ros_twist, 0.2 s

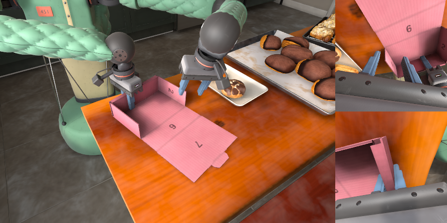R 649 283 765, 1 0 -100, -81 -59 -1, 14. L 733 474 861, -26 -19 -95, 4 -98 19, 51. Base. Camera 1241 319 1270, -72 12 -68, 17 98 -1

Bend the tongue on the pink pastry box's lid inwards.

right_twist: {linear: {x: -0.002, y: -0.001, z: 0.000}, angular: {x: 0.10, y: -0.14, z: 0.00}}
right_gripper: {position: 0.006}
left_twist: {linear: {x: 0.133, y: 0.030, z: 0.001}, angular: {x: -0.21, y: -0.14, z: -0.66}}
left_gripper: {position: 0.055}
cmd_vel: {linear: {x: 0.000, y: 0.000}, angular: {z: 0.00}}
